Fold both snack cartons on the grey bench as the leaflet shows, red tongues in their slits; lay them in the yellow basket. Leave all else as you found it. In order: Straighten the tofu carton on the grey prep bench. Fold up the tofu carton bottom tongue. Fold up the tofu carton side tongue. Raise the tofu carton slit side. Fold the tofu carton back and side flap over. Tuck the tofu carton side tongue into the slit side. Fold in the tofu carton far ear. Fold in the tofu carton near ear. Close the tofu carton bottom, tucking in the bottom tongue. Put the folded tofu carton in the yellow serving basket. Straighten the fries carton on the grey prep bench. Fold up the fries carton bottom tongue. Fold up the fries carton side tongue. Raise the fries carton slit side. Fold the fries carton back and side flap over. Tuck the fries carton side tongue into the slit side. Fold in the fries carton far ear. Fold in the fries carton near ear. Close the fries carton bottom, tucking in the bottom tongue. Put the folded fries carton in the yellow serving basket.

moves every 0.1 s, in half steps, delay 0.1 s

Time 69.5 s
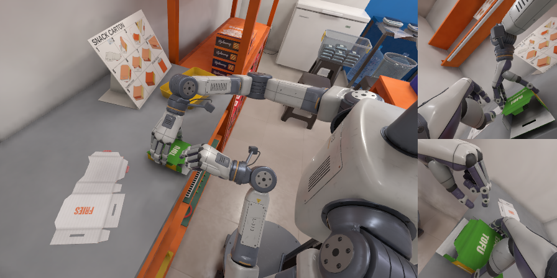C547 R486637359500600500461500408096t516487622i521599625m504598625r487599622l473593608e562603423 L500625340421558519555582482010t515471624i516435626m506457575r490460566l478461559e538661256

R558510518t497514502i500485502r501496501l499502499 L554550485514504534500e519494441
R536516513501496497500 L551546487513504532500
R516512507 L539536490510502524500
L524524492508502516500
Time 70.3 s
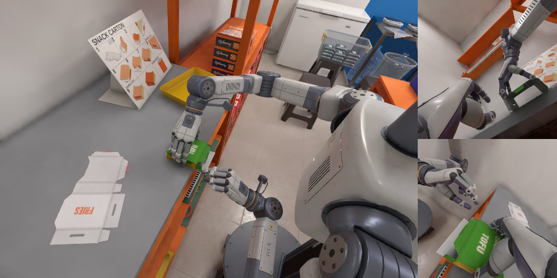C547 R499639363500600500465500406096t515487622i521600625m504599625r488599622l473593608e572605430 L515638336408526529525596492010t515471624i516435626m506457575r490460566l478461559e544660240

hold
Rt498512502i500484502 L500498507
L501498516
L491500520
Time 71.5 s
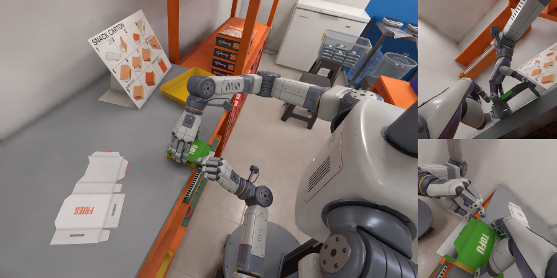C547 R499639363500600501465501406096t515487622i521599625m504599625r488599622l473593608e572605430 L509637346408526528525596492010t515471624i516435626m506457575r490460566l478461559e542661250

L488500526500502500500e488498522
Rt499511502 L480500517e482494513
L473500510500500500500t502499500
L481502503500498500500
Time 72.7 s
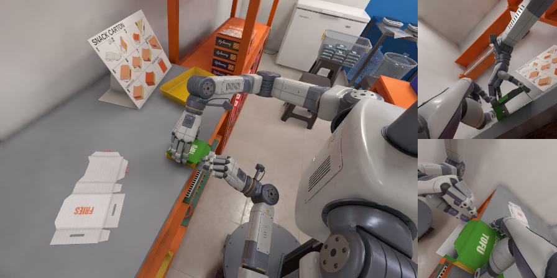C547 R499639363500600500465501406096t515487622i521599625m504599625r488599622l473593608e572605430 L515637348408526530525597492010t515471624i516435626m506457575r490460566l478461559e545662252

L529502565500532500500
L529500569500536500500
L529500569500538500500
L519500564500530500500
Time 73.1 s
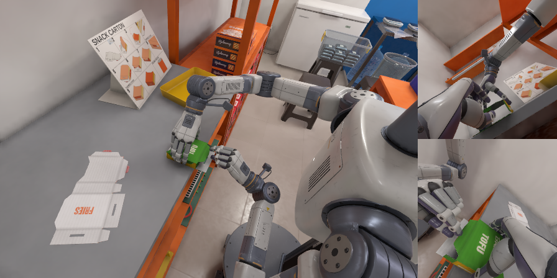C547 R499639363500600500465501406096t515487622i521599625m504599625r488599622l473593608e572605430 L522637361417526549522597487010t515471624i516435626m506457575r490460566l478461559e541662256

L504500559500522500500
L483500541500514500500
L470500519
L469500496
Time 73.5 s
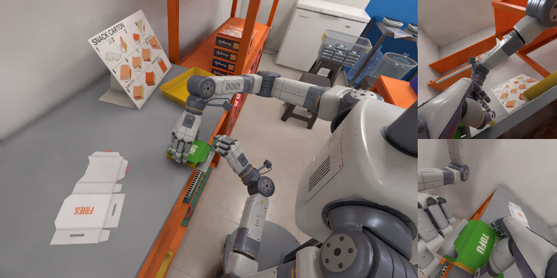C547 R499639363500600500465501406096t515487622i521599625m504599625r488599622l473594608e572605430 L523637374426526562520597483010t515471624i516435626m506457575r490460566l478461559e536660261

L476500480e479490478
L480500472
L479500471
L476500477
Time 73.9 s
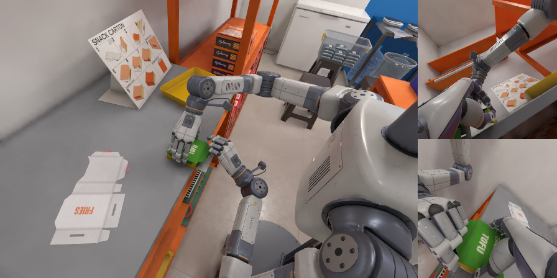C547 R499639363500600500465501406096t515487622i521599625m504599625r488599622l473594608e572605430 L518637371427526563520597483010t515471624i516435626m506457575r490460566l478461559e532658257

L473500487
L474500500
Rt499510501i500484502m501494501r500496501l498501499 L476502510
L484502512
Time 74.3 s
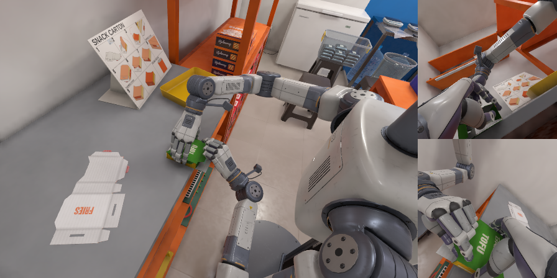C547 R499639363500600500465501406096t515487622i521599625m504599625r488599622l473594608e572605430 L513637368427526563520597483009t515471624i516435626m506457575r490460566l478461559e530657253

L496500505
L514500496
L532500487
L547500485r499500500
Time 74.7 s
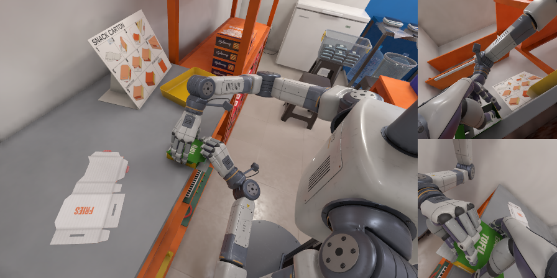C547 R499639363500600500465500406096t515487622i522599625m505599626r488599622l473593608e572605430 L512637369427526563520597483009t515471624i516435626m506457575r490460566l478461559e529657254

L555500486e523510500
L547502489505500504500
L530508488509500511500
L517514482514500519500
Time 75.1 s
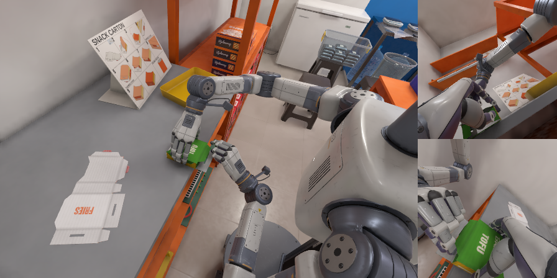C547 R499639363500600500465500406096t515487622i521599625m505599626r488599622l473593608e572605430 L522637366426525563519597484009t515471624i516435626m506457575r490460566l478461559e534659253

L517516478520500525500
L515518479524500527500
L513520483524500527500
L507524489524500527500
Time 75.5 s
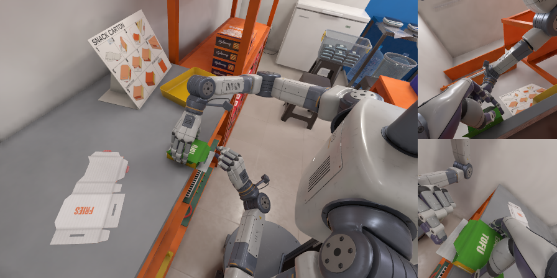C547 R499639363500600500465500406096t515487622i521599625m505598626r488599622l473593608e572605430 L526640362424504565503600497009t515471624i516435626m506457575r490460566l478461559e533658252

L502526492521500527500
L501524494521500527500
L500524496521500527500
L500520496518500522500
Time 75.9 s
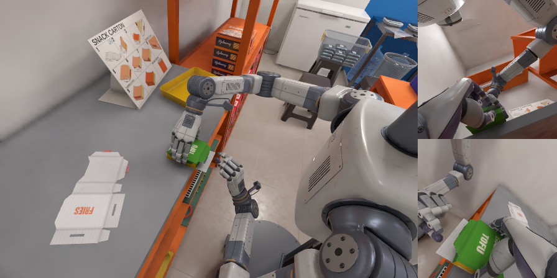C547 R499639363500600500465500406096t515487622i521599625m505598626r488599622l473593608e572605430 L527644360426478564483598514009t515471624i516435626m506457575r490460566l478461559e532658256

L498514497514500515500
L499508498507500507500
L500504500502500503500
hold
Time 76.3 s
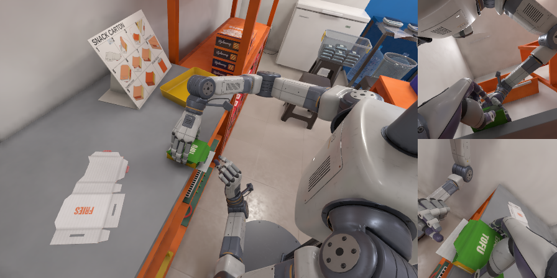C547 R499639363500600500465500406096t515487622i522599625m505598626r488599622l473593608e572605430 L527646359430463561472593524009t515471624i516435626m506457575r490460566l478461559e532658261

hold
L479500508504500502500
Rt499510502i500483502m499494501r500497500l499503499 L464498513507500507500
L468492513
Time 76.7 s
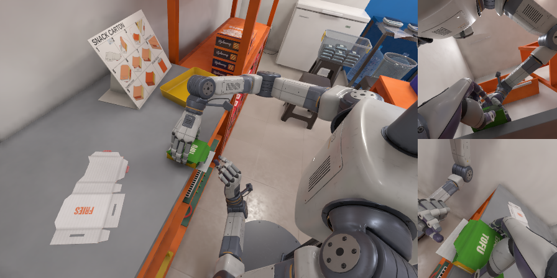C547 R499639363500600500465500406096t515487622i521599625m505598626r488599622l473593608e572605430 L526646359430461560471592525009t515471624i516435626m506457575r490460566l478461559e531658262

L485484507
L494480502
L492480503
Ri499484502m500495500r500496501l500499501 L487482506
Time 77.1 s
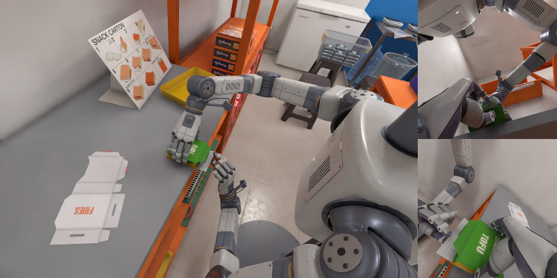C547 R499639363500600500465500406096t515486622i522598625m504598626r488599622l472596607e572605430 L522643361431458559468591527010t515471624i516435626m506457575r490460566l478461559e529657264

L483484506
L479490508
L479494508
L486502504t500501500
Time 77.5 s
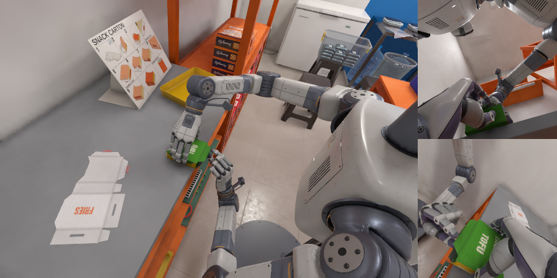C547 R499639363501600500465501406096t515486622i521598625m504598626r488599622l472595607e572605430 L518640362431458559468591527009t515471624i516435626m506457575r490460566l478461559e527656264

L494508502498498497500
L497512502496498493500
L498514501491500489500t499504501
L498512501486500485500
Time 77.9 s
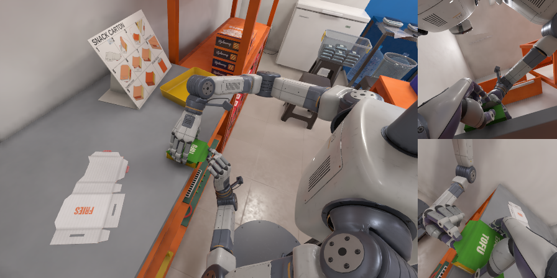C547 R499639363500600500465501406096t515486622i521598625m504598626r488599622l472595607e572605430 L517641363430461560470592526007t516468624i516435626m506457575r490460566l478461559e527656264

L498510501483500480500t498505501i499501499
Rr499497500l501499501 L498506501483500480500t498506501
L498504501484500482500i499502499
L500504500485500484500t500501500i500502500
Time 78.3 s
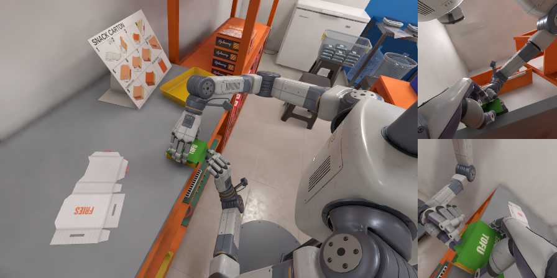C547 R499639363501600500465501406096t515486622i521598625m504598626r487599622l472596607e572605430 L516644363426476563482597515011t515472624i515434625m506457575r490460566l478461559e528656259

L501504502488500484500t501498500
Rr500496501 L501504502486500481500
L501504502483500480500
L498500501484500482500i500502500
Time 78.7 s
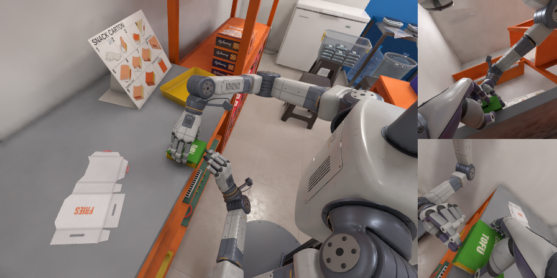C547 R499639363500600500465501406096t515486622i521598625m504598626r487599622l473594607e572605430 L516645363424493565495600505011t515472625i515435625m506457575r490460566l478461559e530657255

L498500501486500485500
L497502502492500491500
Li500502499
hold
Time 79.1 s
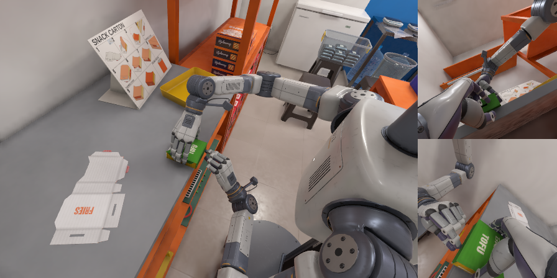C547 R499639363500600500465501406096t514486622i521598625m504598626r487599622l473594607e572605430 L517646363424507565505600495010t515472625i515436626m506457575r490460566l478461559e531657252

hold
Li500499500
L500498500
hold
L510498496499500498500i499498501
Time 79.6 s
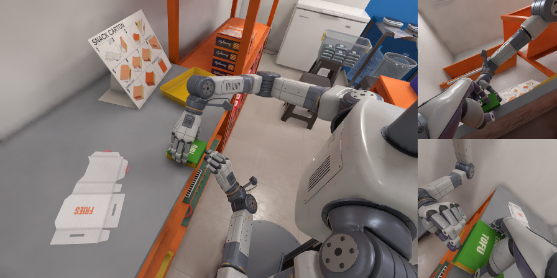C547 R499639363500600500465501406096t515486622i521598625m504598626r487599622l473594607e572605430 L516646364424507565505600495009t515472625i516438625m506457575r490460566l478461559e531657252

L525494491497500495500i499497501
R500492500 L537492488493500493500
R500476500 L542492488493500493500e517506489
R500458514500508500500 L529490489495498492500
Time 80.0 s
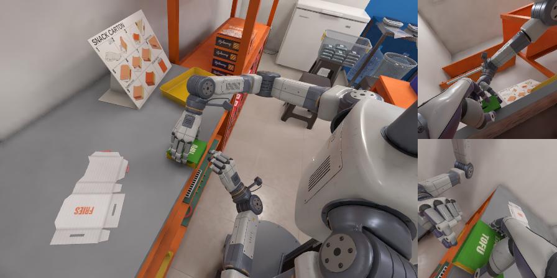C547 R499638363501600500465501406096t516486622i521598625m504598626r487599622l473594607e571605430 L521645362424511564508599493010t515471625i515435626m506457575r490460566l478461559e533658250

R501450539500518500500 L507486493494494490500
R503454564500528500500 L487478499490490488500
R504462578498534501500 L474470500484484482500
R502470586500538500500e553476535 L466462498481480477500
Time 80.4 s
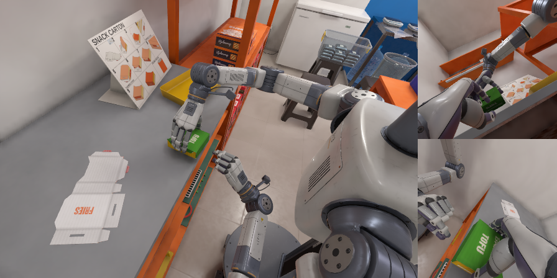C547 R500629370501600500455501411096t516486622i521598625m504598626r487599622l473594608e575601434 L523642360423520561516598488010t515471625i515435626m506457575r490460566l478461559e536659249

R502474586500538500500e554478532 L465460496480480475500
R502480586500538500500e550482527 L465458496480480475500
R503490583500536500500e551486525 L466460498478480476500
R504496585502536499500e549486521 L464460499478480476500
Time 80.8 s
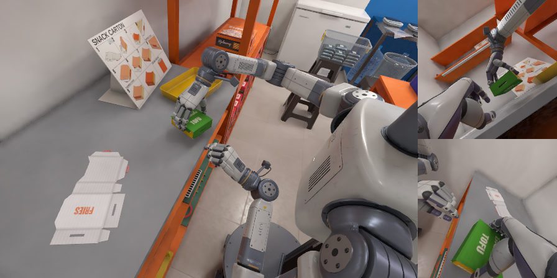C547 R500624388500600500432500427096t516486622i521598625m504598626r487599622l473593608e586597440 L516635359421542545535591478010t515471625i515435626m506457575r490460566l478461559e541661254

R504498585502538499500e547490518 L463460497478480476500
R501498584500538500500t498511501r501497500l499501500 L462460496480478475500
R501500584500538500500 L462460496480478475500
R504500585500538500500 L461466494478480476500
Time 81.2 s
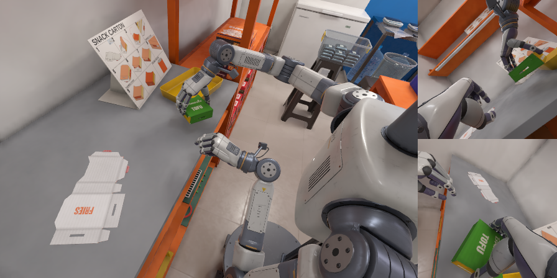C547 R501623406501600500415500448096t516487622i521599625m504598626r487599622l473594608e596594444 L508628358425561525554579471010t515471625i515435626m506457575r490460566l478461559e544663269

R504500585501538502500 L456472490478480476500e483480579
R504500585501538502500 L449480483480482475500e454470562
R501500584502536499500 L445488476482484476500e429462538
R501500584502536499500 L437498467487496475500e430470501
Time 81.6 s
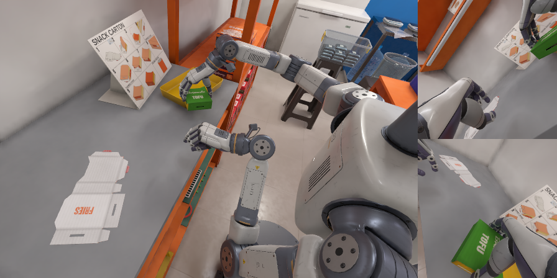C547 R502623424500600499404500473096t516487622i521599625m504598626r488599622l472594607e603593446 L499622355435576505571563469010t515471625i515435626m506457575r490460566l478461559e540658286

R503498583500538500500 L426506454493512474500e450488465
R503498583500538500500t497510502r500496501 L422516443500522474500e469502436
R503498583500538500500 L420526437504526476500e463500407
R503500583502538499500 L416534435502526477500e457490390
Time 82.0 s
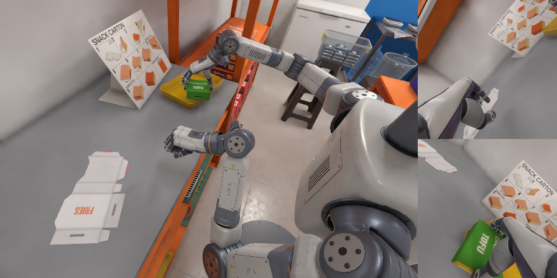C547 R502623441500600499400500500096t516487622i521598625m504598626r488599622l472594607e606592447 L485624346451587503580546461010t515471625i515435626m506457575r490460566l478461559e529655280

R504500585502538499500 L414536431502526477500e466488394
R504500585501536502500 L417538432504526476500e481488406
R503500583501536502500r500497500 L421538434504524476500
R501498584502538499500 L429532443502520480500
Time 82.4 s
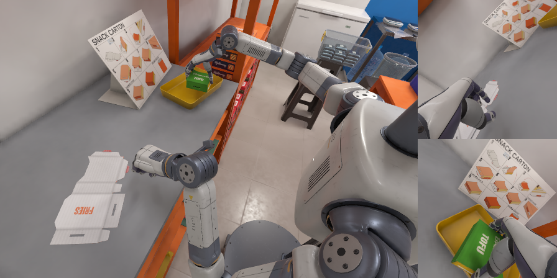C547 R503623459500600499404501527096t515486622i521598625m504598626r488599622l472594607e607591447 L468632333468594512578534447010t515471625i515435626m506457575r490460566l478461559e522653259

R502498582502538499500 L447524458503514486500
R502506567500530500500 L468516475502510492500
R504518545500518500500
R501520521502508499500
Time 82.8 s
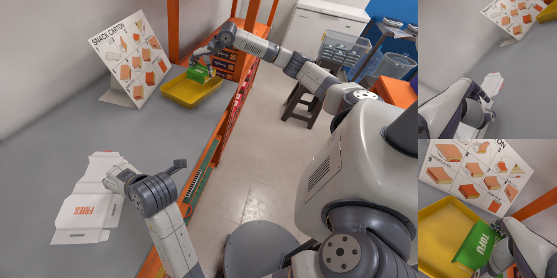C547 R504623476500600499414501550096t515486622i521598625m504598626r488599622l472595607e604590447 L457637323480597516575526439010t515471625i515435626m506457575r490460566l478461559e520650249

R500512507
hold
R499500498501500502500
hold
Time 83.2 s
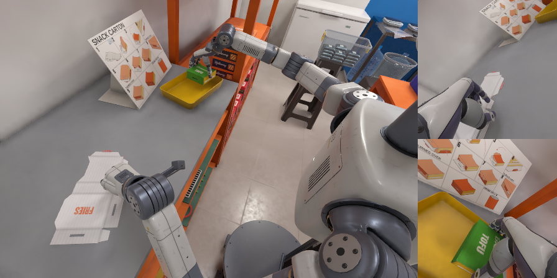C547 R504626478501600499416501554096t515486622i521598625m504598626r488599622l472595607e603591446 L456637323480597516574526438010t515471625i515435626m506457575r490460566l478461559e520650249

L500500500
R500502500
R500514500
R500526500
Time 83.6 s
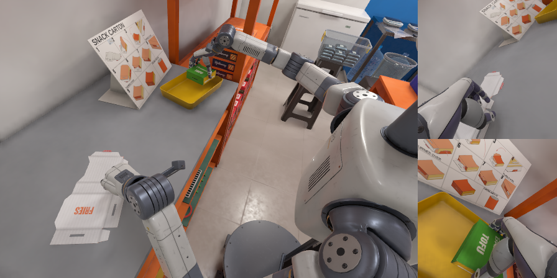C547 R504626478500600500416500554096t515486622i521598625m504598626r488599622l472595607e604591446 L456637323480597516574526438010t515471625i515435626m506457575r490460566l478461559e520650249

R500538500
R498544501e502510499
R498544501e502508499
R498536501
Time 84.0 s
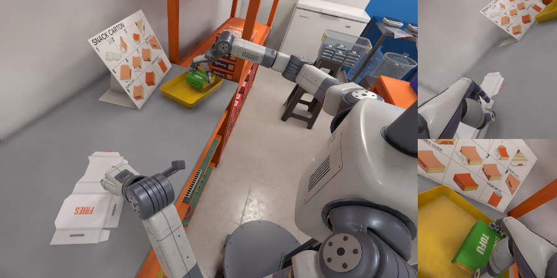C547 R503634478500600500416500554096t515486622i521598625m504598626r488599622l472595607e604593446 L456637323480597516574526438010t515471625i515435626m506457575r490460566l478461559e520650249

R500522500
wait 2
Rt498507501i500488502m500496500l501500500
Rt500503501i500496501m500499500r500499500l500499500
Rt500499499i500501500m500501500r500501500l500501500
Rt500497498i500503500m500503500r500503500l499503499
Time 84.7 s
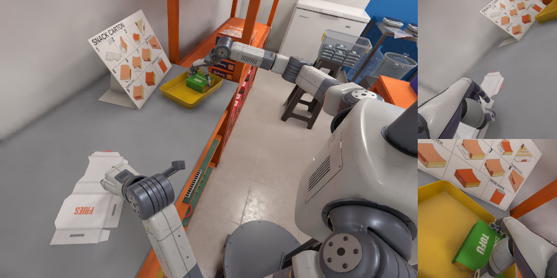C547 R503638478500600500416500554096t515486622i521599625m504598626r488599622l473595607e604595446 L456637323480597516574526438010t515471625i515435626m506457575r490460566l478461559e520650249

Rt500494497i500505500m500505500l500503499
Rt500490494i500516493m500515495r500514495l500513492
Rt497492495
Rt500499499i500509495m500510495r500511495l500510494
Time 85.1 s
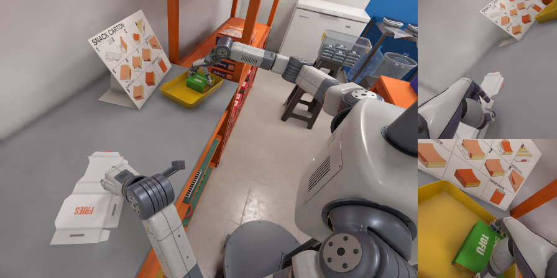C547 R503638479500600500416500554096t515479618i521607624m504605625r488604621l472600605e604595446 L456637323480597516574526438010t515471625i515435626m506457575r490460566l478461559e520650249

R500496500t500504502i500502499r500505498l500506496
R500480500t501504502
R498460497t498502501l499504497
R492436484500498500500t499500500i500499500
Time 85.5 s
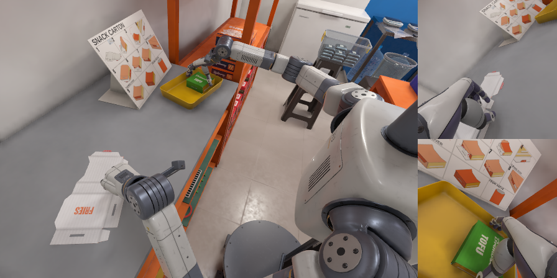C547 R503636479500600500416500554096t515479618i521615619m504615620r487616616l473610599e604594446 L456637323480597516574526438010t515471625i515435626m506457575r490460566l478461559e520650249

R483426468500496500500t502500500
R467448440500490504500t502500500
R455482417502484506500
R446502404502482506500e472502494 L500500500
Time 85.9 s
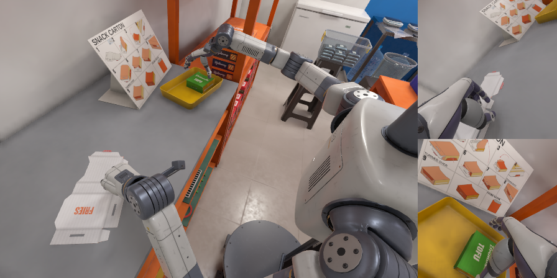C547 R500624472499600500414499551096t515479618i521614619m504615620r487616616l472611597e602591446 L456637323480597516574526438010t515471625i515435626m506457575r490460566l478461559e520650249

R445506402502484506500
R449506404502484506500
R448508403499484506500
R448506405500484507500
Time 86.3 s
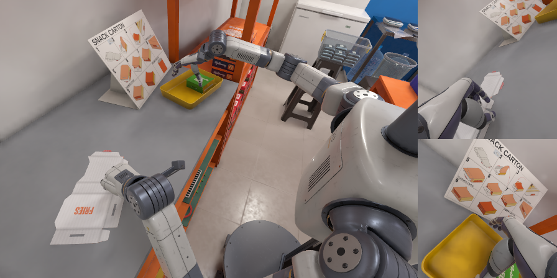C547 R489625452494600501408494540096t515479618i521614619m504615620r487616616l472611597e596592444 L456637323480597516574526438010t515471625i515435626m506457575r490460566l478461559e520650249

R447506401502482506500
R448506403502482506500
R448506403502484506500e450506477
R448508403502484506500e449502475
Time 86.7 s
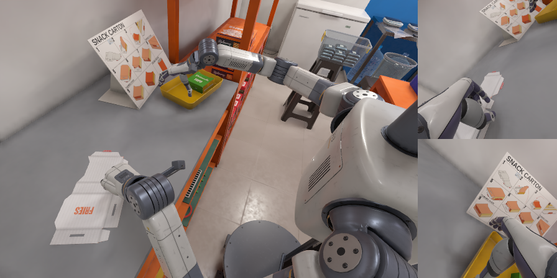C547 R477626431490599501405490528096t515479618i521614619m504615620r487616616l472611597e586595440 L456637323480597516574525438010t515471625i515435626m506457575r490460566l478461559e520650249

R448506405502484506500
R446506404500482507500
R448506405500482507500
R448506403503482508500
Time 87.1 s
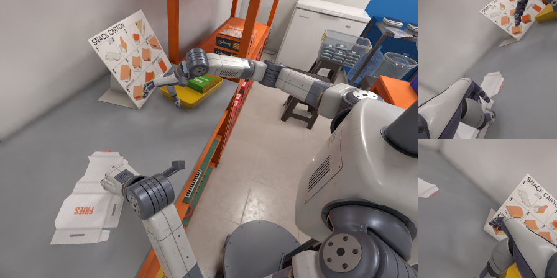C547 R466627411485599500402486516096t515479618i521614619m504615620r487616616l472611597e575597434 L456637323480597516574525438010t515471625i515435626m506457575r490460566l478461559e520650249

R448506403503484508500
R447508401502484506500e443504451
R448508403502484506500e444500448
R446506404500484507500e446502444
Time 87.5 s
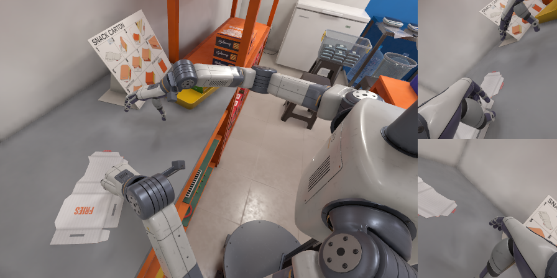C547 R455629391481598499402481504096t515479618i521614619m504615620r487616616l472611597e563599425 L456637323480597516574525438010t515471625i515435626m506457575r490460566l478461559e520650249

R448506405500484507500e451506441
R449506404501484509500e448502436
R454510411503484508500
R468524442
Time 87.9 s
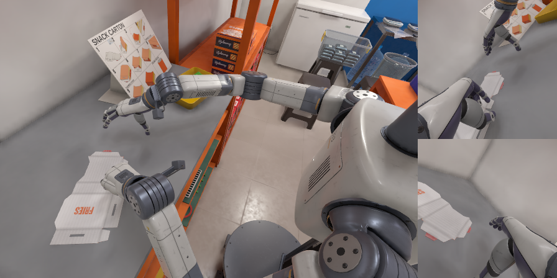C547 R443630370476597497403476492096t515479618i521614619m504615620r487616616l472611597e551599412 L456637323480597516574525438010t515471625i515435626m506457575r490460566l478461559e520650249

R486536474499496503500
R497528495
R500510500
Li501500500
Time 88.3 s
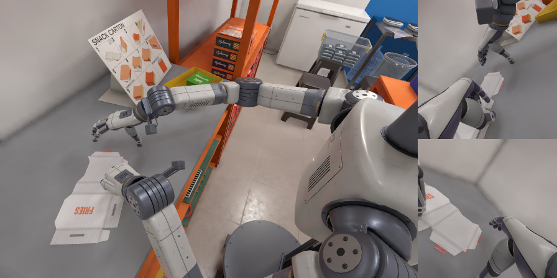C547 R439635363474597496404474488096t515479618i521614619m504615620r487616616l472611597e548602406 L456637323480597516574525438010t515471625i515435626m506457575r490460566l478461559e520650249

R500500500
Li500501500
Lt504498500i499497500
Lt527486497i499476500m500499514r500500505l501500501
